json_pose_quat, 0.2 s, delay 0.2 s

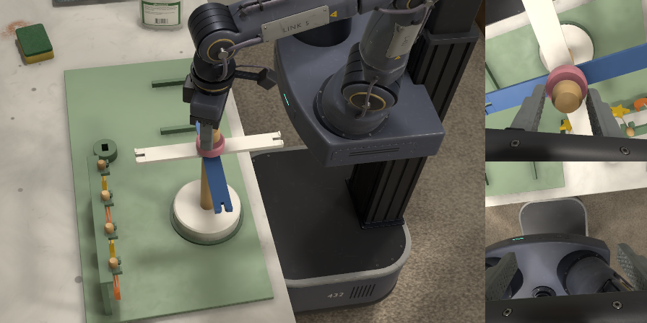R 263 -105 331, 0 0 -100, 0 -100 0, 110. L 401 334 262, 0 0 -100, 37 93 0, 45. Camera 556 1132 1216, -16 -60 -78, -98 18 7
{"right": {"position": [0.263, -0.105, 0.331], "rotation": [0.000, 1.000, 0.000, -0.001], "gripper": 0.110}, "left": {"position": [0.401, 0.334, 0.262], "rotation": [0.002, -0.188, -0.982, 0.000], "gripper": 0.045}}

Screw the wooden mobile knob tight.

{"right": {"position": [0.263, -0.104, 0.331], "rotation": [0.000, 1.000, 0.000, 0.000]}, "left": {"rotation": [0.002, -0.188, -0.982, -0.001], "gripper": 0.005}}
